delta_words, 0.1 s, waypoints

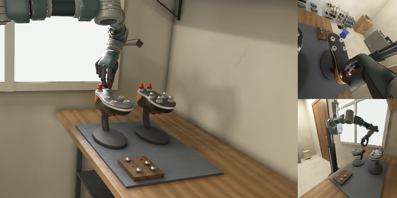R -130 327 1453, 1 100 1, -31 1 -95, 12, tips 15 32 124, 24 60 126, 6 58 125, -10 43 56, -22 42 51. Base. Camera 533, 2 25 97, 100 -10 0

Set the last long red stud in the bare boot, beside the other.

R up 10 ccw 13 open 4t500498500i500503500m500503500r500500500l500500500 B500500500
